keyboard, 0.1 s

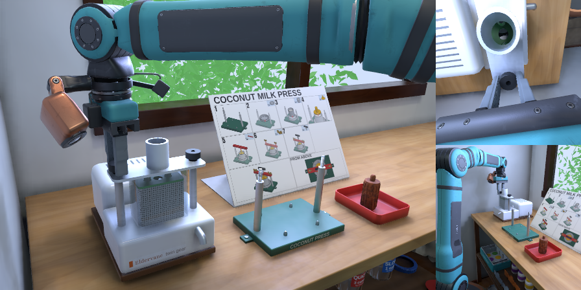R -173 239 584, 0 100 0, 57 0 -82, 29. Camera 1265, 1 32 95, 100 -2 0

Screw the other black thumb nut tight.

> e12 x29
